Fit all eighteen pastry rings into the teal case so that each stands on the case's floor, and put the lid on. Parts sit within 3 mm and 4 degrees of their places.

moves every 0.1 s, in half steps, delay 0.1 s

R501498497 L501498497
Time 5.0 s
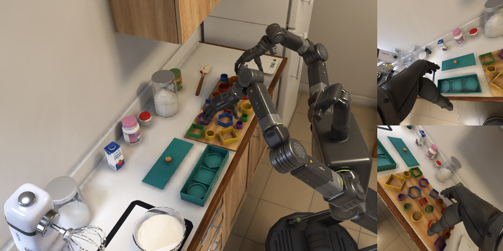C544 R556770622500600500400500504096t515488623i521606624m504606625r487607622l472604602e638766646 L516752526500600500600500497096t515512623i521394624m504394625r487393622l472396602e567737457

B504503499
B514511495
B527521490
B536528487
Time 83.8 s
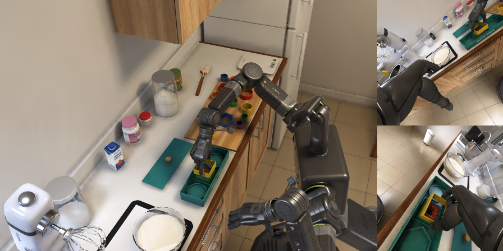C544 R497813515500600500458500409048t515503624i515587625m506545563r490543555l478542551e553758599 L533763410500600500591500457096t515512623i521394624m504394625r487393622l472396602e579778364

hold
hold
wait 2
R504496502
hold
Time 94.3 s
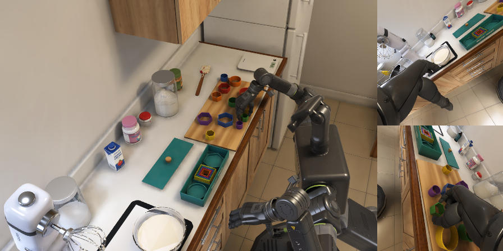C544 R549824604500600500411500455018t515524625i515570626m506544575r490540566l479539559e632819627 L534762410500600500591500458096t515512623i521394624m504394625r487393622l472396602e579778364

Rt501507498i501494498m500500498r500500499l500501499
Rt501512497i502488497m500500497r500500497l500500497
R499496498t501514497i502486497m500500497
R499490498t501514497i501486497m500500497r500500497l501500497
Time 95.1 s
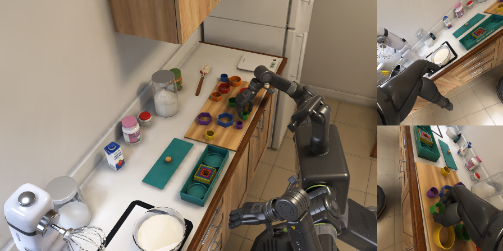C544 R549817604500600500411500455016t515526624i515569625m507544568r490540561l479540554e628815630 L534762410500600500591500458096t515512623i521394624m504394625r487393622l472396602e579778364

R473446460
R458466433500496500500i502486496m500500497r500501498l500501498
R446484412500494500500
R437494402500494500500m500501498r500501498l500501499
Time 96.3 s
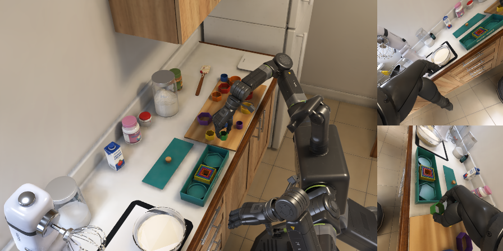C544 R517807551501600501416501445017t515525624i515569625m507545563r490542556l478542550e584761623 L533763410500600500591500458096t515512623i521394624m504394625r487393622l472396602e579778364

R453520424497494503500e426470450
R468526451
R482524476
R493518492
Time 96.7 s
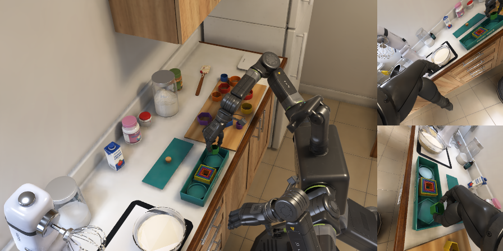C544 R508812537501600500418501442017t515525624i515569625m507545563r490542556l478542550e572756615 L533763410500600500591500458096t515512623i521394624m504394625r487393622l472396602e579778364

R500508500
R501502502
hold
hold
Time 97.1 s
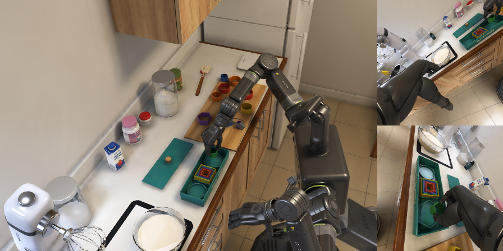C544 R507813536500600500418500442017t515525624i515569625m507545563r490542556l478542550e572756615 L533763410500600500591500458096t515512623i521394624m504394625r487393622l472396602e579778364

hold
hold
R504498505
hold
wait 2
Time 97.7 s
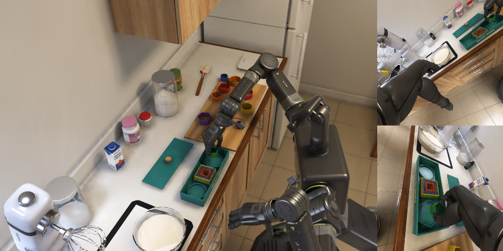C544 R508813537500600500418500442017t515525624i515569625m507545563r490542556l478542550e572757616 L533763410500600500591500458096t515512623i521394624m504394625r487393622l472396602e579778364

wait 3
R501506502500502500500
R501514502503504500500
R504524502503504500500
R504528502500504500500t500514496r500501500
R501532502
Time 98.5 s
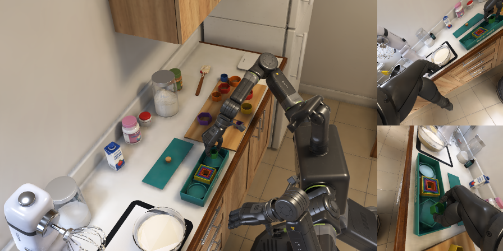C544 R508818537500600501417500445017t515525624i515569625m507545563r490543556l478542550e572757615 L533763410500600500591500458096t515512623i521394624m504394625r487393622l472396602e579778364

R500530503
R501526502
R501520502
R501514502
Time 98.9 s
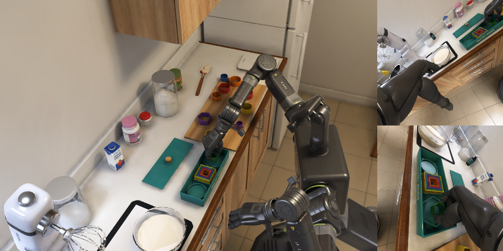C544 R508823537500600500416500445017t514525624i515569625m507545563r490543556l478542550e570758615 L533763410500600500591500458096t515512623i521394624m504394625r487393622l472396602e579778364

R501506502
R501502502
hold
hold
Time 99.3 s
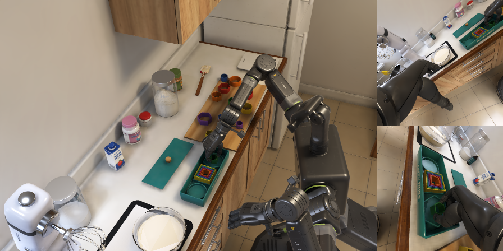C544 R508825537500600500416500445017t514525624i515569625m507545563r490543556l478542550e570758615 L533763410500600500591500458096t515512623i521394624m504394625r487393622l472396602e579778364

hold
Rt500507499i501493499
Rt500499500i500499500
Ri500501500
Rt500499500i500502500
Rt500499500i500502500
Rt500498500i500503500
Rt500491500i500508500m500499504r500498504l500499503
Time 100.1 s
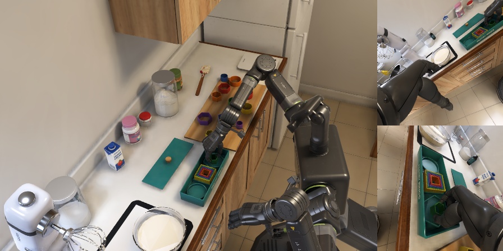C544 R508825537500600500416500445022t514522624i515573625m507545563r490543556l478542550e570758615 L533763410500600500591500458096t515512623i521394624m504394625r487393622l472396602e579778364

Rt501489500i500510500m500498507r500499503
Rm500498507r500498507l501498506
Rm500499507r500500504l501499503
Rr500500504
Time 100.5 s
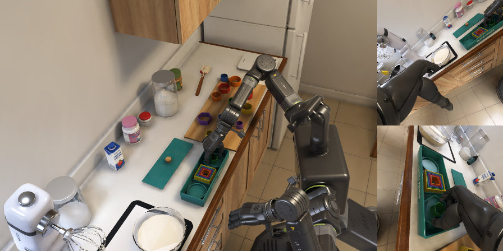C544 R508825537500600500416500445035t515512624i515582625m507543571r490541562l478540556e570758615 L533763410500600500591500458096t515512623i521394624m504394625r487393622l472396602e579778364

Rr500500502l501499503
R501496502m500501501r500500502
R501490502r500500502
R501472502m500500501r500500501l500500502
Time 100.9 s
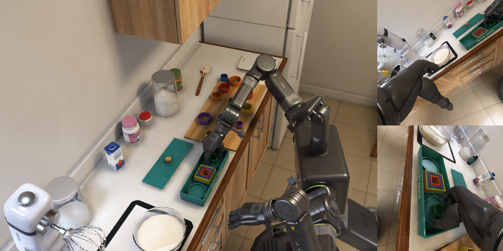C544 R508824537500600500416500445036t515511624i515582625m507544574r490541565l479539559e570758615 L533763410500600500591500458096t515512623i521394624m504394625r487393622l472396602e579778364

R501448502r500499501e511490501
R501432510
R500430524500498500500r500499501
R496438548500494500500
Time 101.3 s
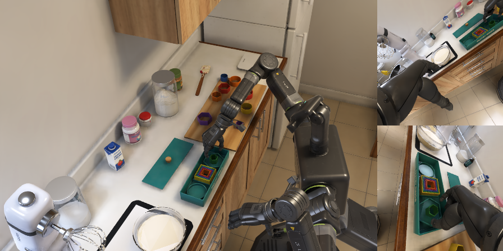C544 R508812539500600500417500445036t515511624i515582625m507543574r490540566l479539560e574756616 L533763410500600500591500458096t515512623i521394624m504394625r487393622l472396602e579778364

R496460575500490500500
R494482597500488500500
R494496610500486500500
R493508609500486500500e540556537
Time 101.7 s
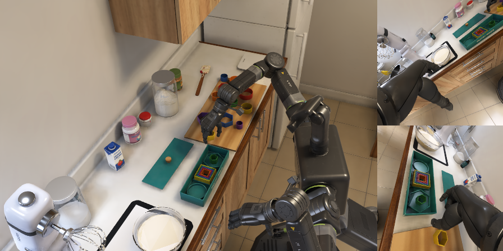C544 R506807560500600500422500437036t515511624i515582625m507543574r490540566l479539560e583763624 L533763410500600500591500457096t515512623i521394624m504394625r487393622l472396602e579778364

R494520603500488500500e535554531
R495530583500490500500e527542522
R497532558502492499500e517530514
R499528530
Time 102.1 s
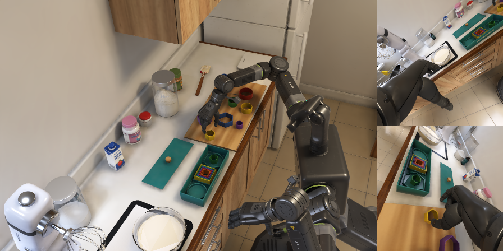C544 R506813575500600500427500432036t515511624i515582625m507543574r490540566l479539560e589773629 L533763410500600500591500458096t515512623i521394624m504394625r487393622l472396602e579778364

R499518511
R500508503500500500500
hold
hold
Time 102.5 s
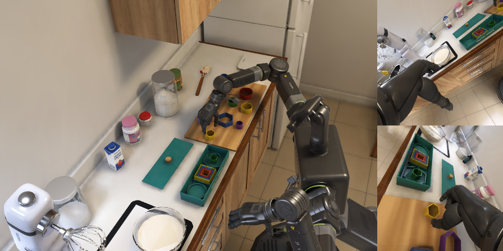C544 R505815576500600500427500432036t515511624i515582625m507543574r490540566l479539560e589774630 L533763410500600500591500457096t515512623i521394624m504394625r487393622l472396602e579778364

hold
hold
hold
R500498497
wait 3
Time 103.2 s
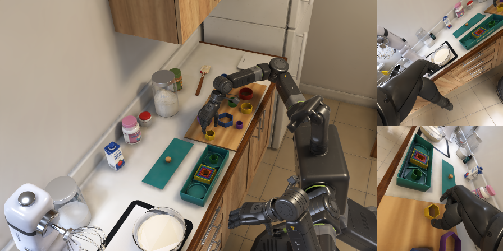C544 R505815575500600500427500432036t515511624i515582625m507543574r490540566l479539560e589774629 L533763410500600500591500457096t515512623i521394624m504394625r487393622l472396602e579778364

R500506500
R500514500500498500500
R501524502500496500500
R501526502
R501528502
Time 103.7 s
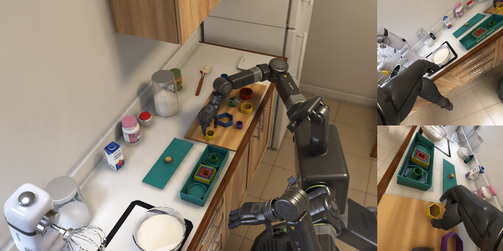C544 R505819575500600500428500431036t515511624i515582625m507543574r490540566l479539560e589775630 L533763410500600500591500458096t515512623i521394624m504394625r487393622l472396602e579778364

R500526500
R500520500
R502510499
R503504500
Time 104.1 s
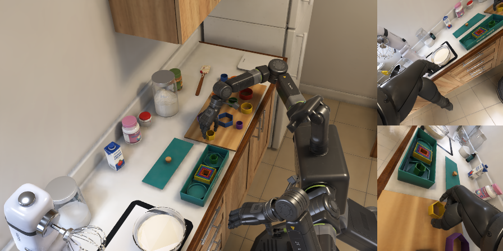C544 R505824575500600500428500431036t515511624i515582625m507543574r490540566l479539560e589776630 L533763410500600500591500458096t515512623i521394624m504394625r487393622l472396602e579778364

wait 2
R500498500
hold
Rt500506500i500494500
R500498500t500511500i500489500
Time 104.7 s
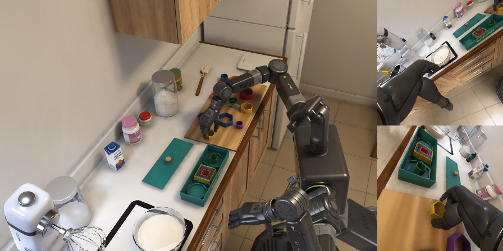C544 R505824575500600500428500431035t515512624i515581625m507543574r490540566l479539560e589776630 L533763410500600500591500458096t515512623i521394624m504394625r487393622l472396602e579778364

Rt500512500i500488500
Rt500501500i500498500
Rt500505499i501494499m500500499r500500499l500500499
Rt501510498i502489498m500500497r500500497l501500497
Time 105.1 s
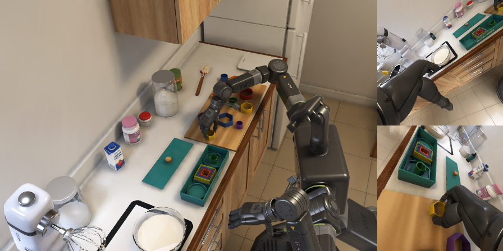C544 R505824575500600500428500431024t515519624i515574625m507543574r490540566l479539560e589776630 L533763410500600500591500458096t515512623i521394624m504394625r487393622l472396602e579778364

Rt501514497i502487497
Rm500500497r500500497
R500494500t501514497i501485497m500500497r500500497l501500497
R500488500m500500497
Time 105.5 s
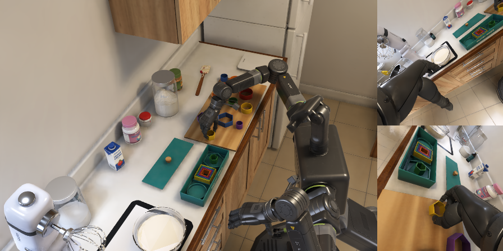C544 R505824575500600500428500431022t515520624i515572625m507543570r490540562l479539557e589776630 L533763410500600500591500458096t515512623i521394624m504394625r487393622l472396602e579778364

R500472500m500500497r500500497
R501450502m500500497r500500497l500500498
R502434493
R504432480500502500500m500500497r500501497l500501498
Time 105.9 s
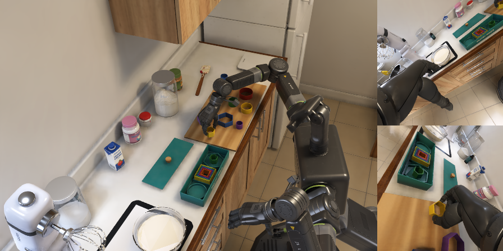C544 R505815575500600500428500431022t515520624i514572625m507543567r490540559l479539554e589773629 L533763410500600500591500458096t515512623i521394624m504394625r487393622l472396602e579778364

R505444456500506500500
R504464428500508500500
R506484405500510500500m500501498r500501499l500501499e462464474
R508496390500512500500
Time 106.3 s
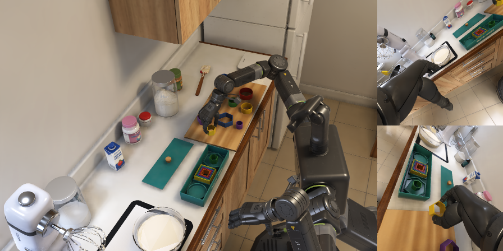C544 R506807562500600500424500435022t515520624i514572625m507544564r490541557l479540552e585766626 L533763410500600500591500458096t515512623i521394624m504394625r487393622l472396602e579778364

R508504390500514500500
R508512398498512501500m500501499r499501499l500501499
R506520415498510501500
R506528442
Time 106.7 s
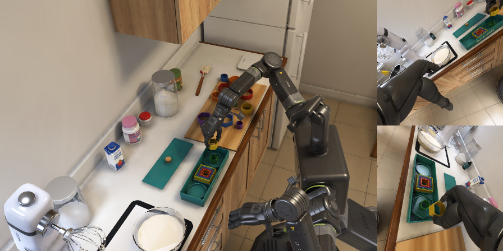C544 R507809540500600500419500441023t515520624i514572625m507545563r490542556l478541551e575756617 L533763410500600500591500458096t515512623i521394624m504394625r487393622l472396602e579778364

R504526470500504500500
R501520492
R501508502e495510504
Re500508506
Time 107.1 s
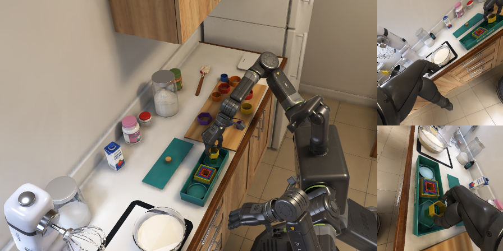C544 R508814536500600501418500443023t515520624i514572625m507545562r490542556l478542551e572755615 L533763410500600500591500457096t515512623i521394624m504394625r487393622l472396602e579778364

hold
hold
hold
R501502502
R501504502
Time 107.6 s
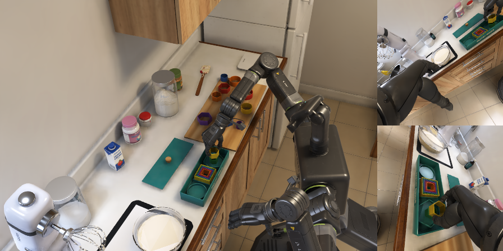C544 R508814537500600500418500443023t515520624i514572625m507545562r490542556l478542551e572756615 L533763410500600500591500458096t515512623i521394624m504394625r487393622l472396602e579778364

R501508502
R500510503
R501510502
R501510502497500500500
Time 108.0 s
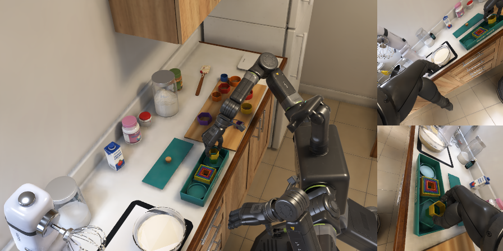C544 R508816537500600501418500443023t515520624i514572625m507545562r490542556l478542551e572756615 L533763410500600500591500458096t515512623i521394624m504394625r487393622l472396602e579778364

R501510502
R501512502
R501510502
R501510502
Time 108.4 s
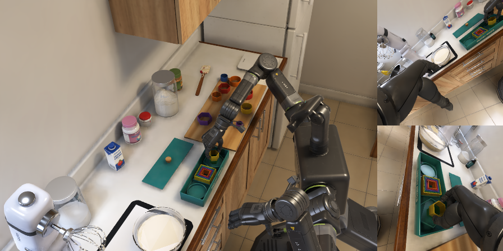C544 R508818537500600500418500443023t515520624i514572625m507545562r490542556l478542551e571757615 L533763410500600500591500458096t515512623i521394624m504394625r487393622l472396602e579778364

R501510502
R501512502
R501510502
R501510502
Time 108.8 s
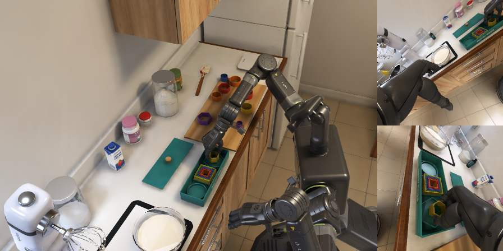C544 R508821537500600499418500443023t515520624i514572625m507545562r490542556l478542551e571758615 L533763410500600500591500458096t515512623i521394624m504394625r487393622l472396602e579778364

R501510502
R501512502
R501512502
R501510502
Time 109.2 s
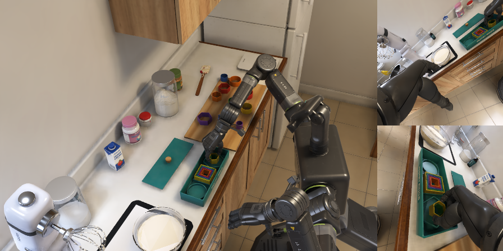C544 R508824537500600499418500443023t515520624i514572625m507545562r490542556l478542551e570758615 L533763410500600500591500458096t515512623i521394624m504394625r487393622l472396602e579778364

R501508502t500514498r500501500
R501504502
R501502502
hold
